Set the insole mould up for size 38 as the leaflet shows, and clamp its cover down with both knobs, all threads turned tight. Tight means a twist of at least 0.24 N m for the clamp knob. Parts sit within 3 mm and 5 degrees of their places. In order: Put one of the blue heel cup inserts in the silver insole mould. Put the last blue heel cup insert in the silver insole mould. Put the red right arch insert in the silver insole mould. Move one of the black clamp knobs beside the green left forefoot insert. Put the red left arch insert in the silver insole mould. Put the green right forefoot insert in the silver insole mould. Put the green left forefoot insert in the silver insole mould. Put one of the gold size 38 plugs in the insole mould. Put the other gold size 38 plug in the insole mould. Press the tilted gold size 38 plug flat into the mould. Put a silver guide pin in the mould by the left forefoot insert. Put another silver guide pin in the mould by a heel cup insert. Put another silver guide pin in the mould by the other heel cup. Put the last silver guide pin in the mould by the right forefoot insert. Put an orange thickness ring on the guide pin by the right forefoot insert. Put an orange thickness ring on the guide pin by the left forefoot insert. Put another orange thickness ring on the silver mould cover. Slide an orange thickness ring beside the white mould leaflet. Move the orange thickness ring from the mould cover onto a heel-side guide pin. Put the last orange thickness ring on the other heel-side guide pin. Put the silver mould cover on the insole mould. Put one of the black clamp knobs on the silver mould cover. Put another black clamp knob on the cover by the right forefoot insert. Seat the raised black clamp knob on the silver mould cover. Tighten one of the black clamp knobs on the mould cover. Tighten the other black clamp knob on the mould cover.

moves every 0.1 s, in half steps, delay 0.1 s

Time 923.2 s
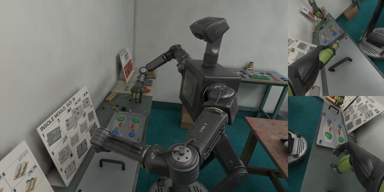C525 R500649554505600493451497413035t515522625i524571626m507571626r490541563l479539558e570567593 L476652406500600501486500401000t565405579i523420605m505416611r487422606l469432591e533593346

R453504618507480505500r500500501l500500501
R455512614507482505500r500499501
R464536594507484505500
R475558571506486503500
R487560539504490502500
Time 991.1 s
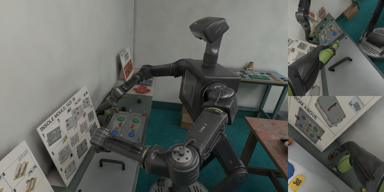C525 R444663501500600500400500497030t515524624i524569625m506569625r490540566l479539559e515598561 L476652406500600501486501401000t565405579i523420605m505416611r487422606l469432591e534593346

R496486493
R495488488
R495496488
hold
hold
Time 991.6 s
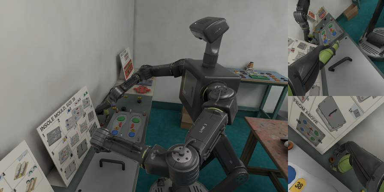C525 R443661499500600500400500497030t515524624i524569625m506569625r490540566l479539559e514598559 L476652406500600501486501401000t565405579i523420605m505416611r487422606l469432591e534593346

hold
hold
R503498500
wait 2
R500508500t500504500i500496500m500496500
R499520501
R499524501t500504500i500496500m500495500
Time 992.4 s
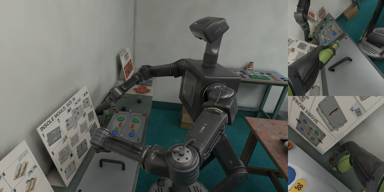C525 R443663499500600500400500497025t515526624i524567625m506567625r490540566l479539559e514598559 L477652406500600501486501401000t565405579i523420605m505416611r487422606l469432591e534593346

R500518500t500504500i500496500m500495500
R503510500i500496500m500495500
R503502500t500503500i500495500m500495500
Ri500499499m500499499
Rt500503499r500501498l500500498
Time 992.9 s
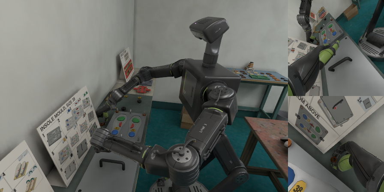C525 R442666499500600500400500497017t515529625i524562626m506561626r490540566l479539559e514600558 L477652406500600501486501401000t565405579i523420605m505416611r487422606l469432591e534593346

Rr500500497
Rr500500497l501500497
Rr500500498
hold
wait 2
R503494500
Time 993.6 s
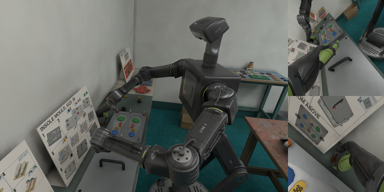C525 R442666499500600500400500497018t515530624i524563625m506562625r490540562l479539556e514600558 L476652406500600501486501401000t565405579i523420605m505416611r487422606l469432591e534593346

R501478501
R500458500
R503430497499502501500e494466511
R512408492499504501500
R535404479500506500500
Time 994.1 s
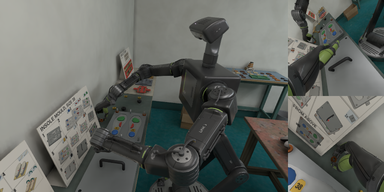C525 R443655498499600500400499498018t515530624i524563625m506562625r490540562l479539556e513596560 L476652406500600501486501401000t565405579i523420605m505416611r487422606l469432591e534593346

R559418460500506500500
R582448442500506500500
R598480430501508499500e480506469
R606496426500508497500e477514459
R606498426499508499500e474520448
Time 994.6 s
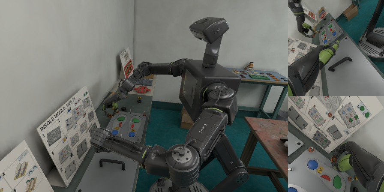C525 R462642485499600500400499504018t515530624i524563625m506562625r490540562l479539556e511592558 L477652406500600501486501401000t565405579i523420605m505416611r487422606l469432591e534593346

R607500425500508500500e471526435
R607500425500508500500e469528421
R607500425500508497500e471532408
R606502426500506497500e468512396
R594516437499504499500e470484401
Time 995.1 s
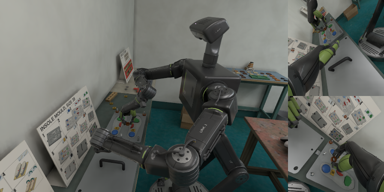C525 R492642463500600500401500512018t515530624i524563625m506562625r490540562l479539556e502599535 L477652406500600501486501401000t565405579i523420605m505416611r487422606l469432591e534593346

R576532450500504500500e475476412
R544542474e486480443
R517540492e493484474
R504524502e497492494
Re500498497
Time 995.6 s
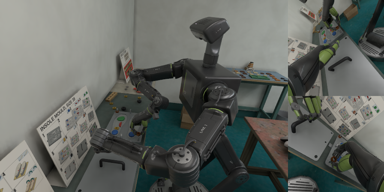C525 R502651456499600500401499514018t515530624i524563625m506562625r490540562l479539556e498594521 L476652406500600501486501401000t565405579i523420605m505416611r487422606l469432591e534593346

hold
hold
hold
Rt501503499i499499500r500501499l500501499
hold
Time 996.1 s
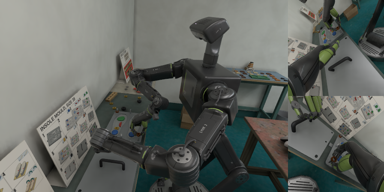C525 R502652456500600500401500514018t515530624i524563625m506562625r490540562l479539556e498594521 L477652406500600501486501401000t565405579i523420605m505416611r487422606l469432591e534593346

hold
hold
R501506504
R503512506
R503512506
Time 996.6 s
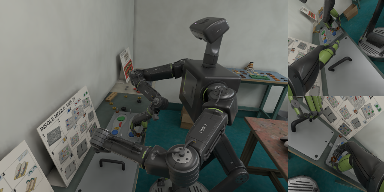C525 R502653456500600500401500514018t516530624i523564625m506562625r490541561l479540555e498594522 L477652406500600501486501401000t565405579i523420605m505416611r487422606l469432591e534593346

R501508504
R500510503
R501514501
R501522501
R503526503
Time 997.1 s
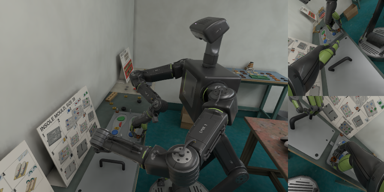C525 R502656457500600500401500514018t516530624i523564625m506562625r490541561l479540555e499597522 L476652406500600501486501401000t565405579i523420605m505416611r487422606l469432591e534593346

R503522503
R501516501
hold
R503502503t499502500i500498500m500499500
hold
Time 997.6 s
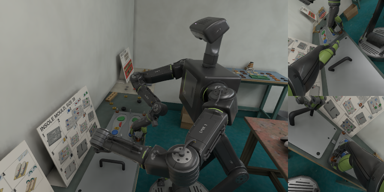C525 R502661457500600500401500514018t516530624i523564625m506562625r490541561l479540555e500600522 L476652406500600501486501401000t565405579i523420605m505416611r487422606l469432591e534593346

hold
R501498501
hold
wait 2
Rt500501500i500499500 L503522503
R501492501t501500500i500500501m500499500e497492497 L501546504
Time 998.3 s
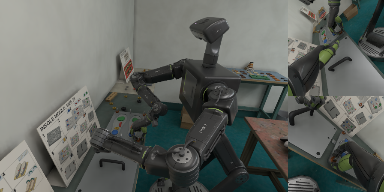C525 R502661457500600500401500514018t515530624i524563625m506562625r490541561l479540555e500600522 L476652406500600501486501401000t565405579i523420605m505416611r487422606l469432591e534593346

R501480501t500498500i500502500m500502500e494484497 L501560501
R501466504t500496500i500504500m500505500 L500560500
R498454513t500490500i500511499m500512500r500500501l500500501 L500550497
R493452531500498500500t500488500i500513500m500514500r500500502l500500502 L500536494
R481462566500494500500r500499503 L501526489
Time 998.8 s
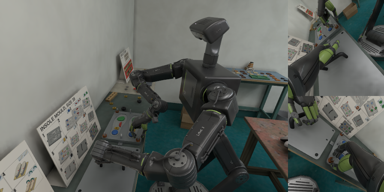C525 R502655458500600500401500514029t515525624i524569626m506568625r490541562l479540555e499596523 L476666406500600501486501401000t565405579i523419605m504416611r487422606l468431591e533600349

R468476599500492500500t500495500r500499503l500500502e519452623 L499518487
R463488617500490500500e541452644 Ll500502499
R464494621500488500500e562454649
R464498624501488501500r500500501l500499501e582462644
R464498624501488501500e598462632 L503498500
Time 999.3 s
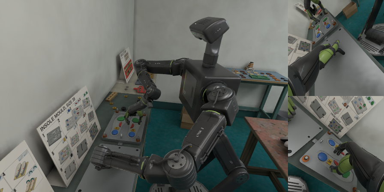C525 R494650483500600500400500506048t515515624i524578626m506578625r491540565l478540558e507584554 L476671404500600501486501401000t565405579i523420605m505416611r487422606l469432591e534602349

R463498623500488500500
R463498623500488500500l501500501
R463500623501488499500
R463500623503488500500 Ll499500500
R464498621501488501500
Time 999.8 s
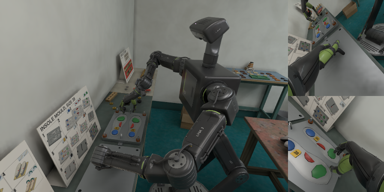C525 R484650515501600500400501495048t515515624i524578626m506578625r491540566l479539560e536577584 L476671404500600500486500401000t565405579i523419605m505416611r487422606l468432591e534602349

R466502620500488500500
R468512607500490500500 Ll500500501
R473524589501494501500
R485534554501496501500 Ll501500500
R495536524
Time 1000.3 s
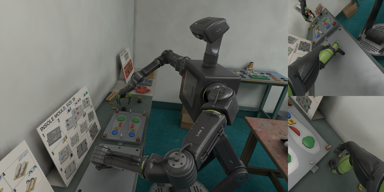C525 R475654546500600500401500485048t515515624i524578626m506578625r491540566l479539560e555576591 L476670404500600500486500401000t565405579i523420605m505416611r487422606l468432592e533602349

R501522504500498500500
hold
R503498497
hold
hold
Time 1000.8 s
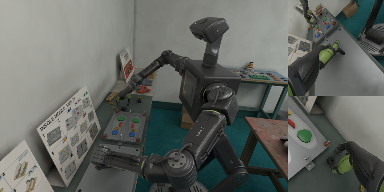C525 R474658548500600500401500484048t515515624i524578626m506578625r491540566l479539560e555577591 L476671404500600500486500401000t565405579i523419605m505416611r487422606l469432591e533602349

hold
hold
R500496497
hold
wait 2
R501500499500488500500t500505500i500494500m500495500 Li499524480m500527477r501525478l502519481
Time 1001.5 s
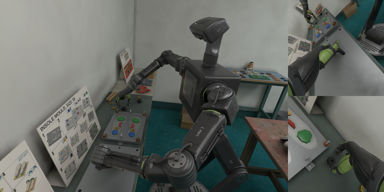C525 R474658548500600500401500484048t515515624i524578626m506578625r491540566l479539560e554577591 L476671404500600500486500401000t565405579i523419605m505416611r487422606l469432591e533602349

R500506500500476500500 L501498501i499524479
R501514501500482500500t500505500i500494500m500495500 Li500519477m502521474r503520475l499496502
R503522500t500504500i500494500m500495500e483500496 Li501501499m502501499r501501499l500501499
R506528500t500504500i500494500m500495500e482500495 Li500501499m500501499r500501499l500501498
R504524499t500504500i500493500m500495500e482502495 Li500501498m500501498r500501498l500502498
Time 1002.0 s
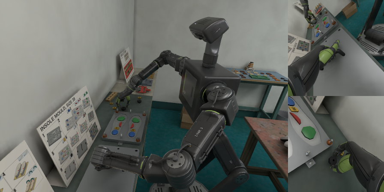C525 R474662548500600500404500473034t515521624i524569626m506571625r491540566l479539560e553577591 L476672404501600500486500401000t565405579i522444585m505444588r488448584l471444584e533602350

R504516499t500505500i500493500m500495500 Li500502497m500502497r500501497l499502498
Rt500500499i500493500m500495500 Li500502497m500502497r500502497l500502497
Rt500508498i499496498m500497499 Li500502497m500502497
Rt502523493i498491496m500492496r499500497l500500498
Rt504537487i497486494m499487494 L501486501i500502497m500502497r500501497
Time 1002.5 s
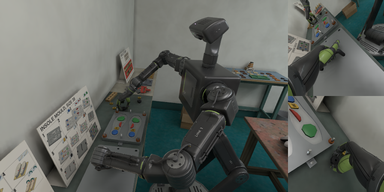C525 R474665547500600500404500473026t515523624i524563625m506566625r491540566l479539560e551577590 L476672404501600500486500401000t565405579i522446583m505446584r488450582l471446583e533602350

Rt505537485i497483493m499484492r500500497l500500497 L503482500m500502497r500501497
Ri497481493m499482492r500500497 L501480499i500502497m500501497r500501497
R503494500r500500497l501501498 L501474499m500501497r500501497
R503478500501496501500t504535486r500500497l501501498 L503462500i500501497m500501497r500501497
R501460501501488501500r500500497l500501498 L503450500t495498500i500501497m500501497r500501497
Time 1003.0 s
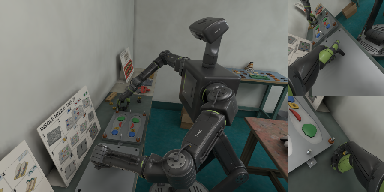C525 R474665547500600500404500473023t515526624i523563625m505566625r490540561l479540556e551577590 L476669404501600500486500401000t565405579i522449581m505449581r488451578l471445583e533601349

R501448504500476500500 L503438500t493497499i500501497m500501497r500501497l499502498
R503440506500464500500r500501497l500500498 L503438500t493496499m500501497e499474490
R503436506500456500500 L503442500t495497499m500501497r500501498e498476491
R504434510501450499500l500501498 L503450500t496498499i500501497m500501497r500501498e499482493
R506434513500444497500 L503452500e502486493
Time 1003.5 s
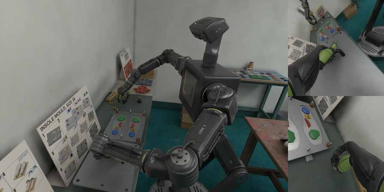C525 R474650549500600500416500446023t515526624i523563625m505566625r490541557l478541553e557575592 L476657404500600500486500401000t557401578i522450579m505450576r488452575l471447582e534596346

R509436519499442499500r500501499l500501499 L501448501m500500498r500501498l500501499e499484496
R516450539499440499500 L505442517i500501498m500500498e493478498
R524470562499440499500 L507440537m500500498e487480504
R521490556499456499500t503535486r499502499 L511452563i500501498m500500498r500500498e480488513
R515506535500476500500 L513468580t499500500l500501499e472494523
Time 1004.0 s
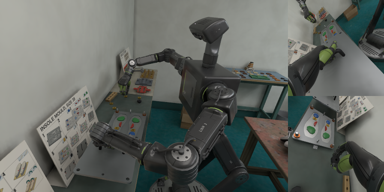C525 R477638559499600500454499411023t515526624i523563625m505566625r490542556l478542551e558574592 L477646409500600500486500401000t555400578i522451578m505451573r488453573l471448582e533592346

R509510516501490499500 L514482587m500500498e466500531
L513488586503500500500e466506537
L514490587501500499500e464506541
L514488587e464506544
R504498499 L514486587e464504546
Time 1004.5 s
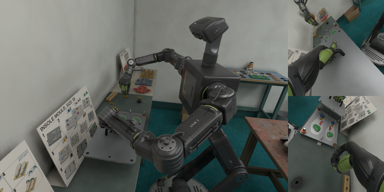C525 R478640562500600500460500408023t515526624i523563625m505566625r490543555l478542551e557573592 L480645433502600499486499401000t554400578i522451578m505451572r488453572l471448582e525592354

L514486587e465500548
L516488586503500500500e465502553
L514488587m500500499e466500555
L513486586e467500559
L514486587503500500500e470500562
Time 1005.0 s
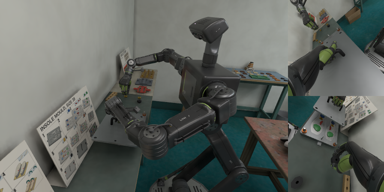C525 R479640562500600500460500408023t515526624i523563625m505566625r490543555l478542551e557573592 L483645457504600499486499401000t554400578i522451578m505451572r488453572l471448582e515593368

L517488587e471498567
L513488586e475498568
L511490584e480500570
L514496581e482504573
L514510566503500500500m500500499e490510560
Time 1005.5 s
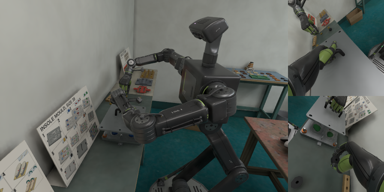C525 R479640562500600500460500408023t515526624i523563625m505566625r490543555l478542551e557573592 L486645480505600499486499401000t554400578i522451578m505451572r488453572l471448582e508594386

L510520550e495514551
L504524526e500516530
Rt502535486 L504522510e502516517
L501508499e503510506
L503494497e500502503
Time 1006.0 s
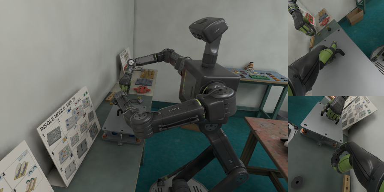C525 R479640562500600500460500408023t514526624i523563625m505567625r490543555l478542551e557574592 L488653490506600499486500401000t554400578i522451578m505452572r488453572l471448582e507598397

Le499498501
hold
L503486500503500503500m500500499
Rt506536485 L501488499
hold
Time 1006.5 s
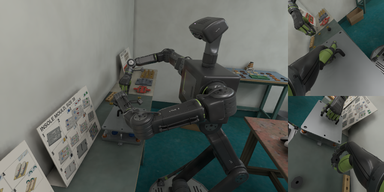C525 R479640562500600500460500408023t512526624i523562625m505567625r490543555l478542551e557573592 L488653490505600499486500401000t554400578i522451578m505452571r488453572l471448582e507598397

L503488497
hold
hold
hold
hold
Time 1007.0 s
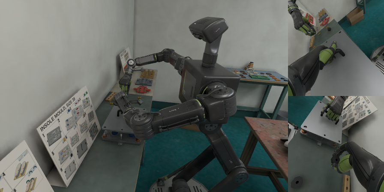C525 R479640562500600500460500408023t513526624i523562625m505567625r490543555l478542551e557573592 L488653490505600499486500401000t554400578i522451578m505452571r488453572l471448582e508598397

R504496499
hold
hold
hold
Rt507536485i498482493
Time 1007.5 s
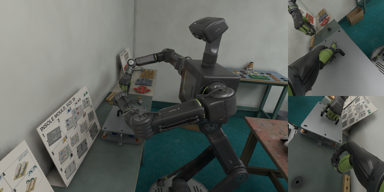C525 R479640562500600500460500408023t513526624i523562625m505567625r490543555l478542551e557573592 L488653490505600499486500401000t554400578i522451578m505452571r488453572l471448582e508598397

L500488497
L500490497501502499500
L502490496
L502490496503502497500
L499488496503502497500
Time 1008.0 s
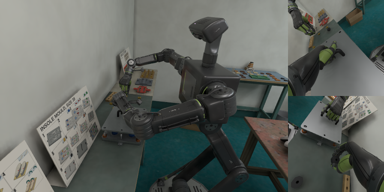C525 R479640562500600500460500408023t514526624i524562625m505566625r490543555l478542551e557573592 L488654489507600499485500401000t554400578i522451578m505452571r488453572l471448581e508599398

L499488496501502499500
L502490496
L503492497
L503496497
L501498499
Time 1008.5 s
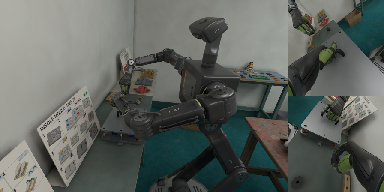C525 R479640562500600500460500408023t514526624i524562625m505566625r490543555l478542551e557573592 L487655489509600499483500401000t554400578i522451578m505452571r488453572l471448581e508600398

L503498500
L503496500
L501496499
L501498499
L503498497
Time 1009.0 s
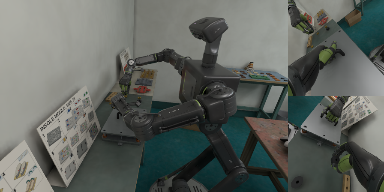C525 R479640562500600500460500408023t514526624i524562625m505566625r490543555l478542551e557573592 L487657489509600499483500401000t554400578i522451578m505452571r488453572l471448581e508601399

L503500497
L501502499e498502507
L501504499e498502510
L501504499e498504510
L501504499e501508507
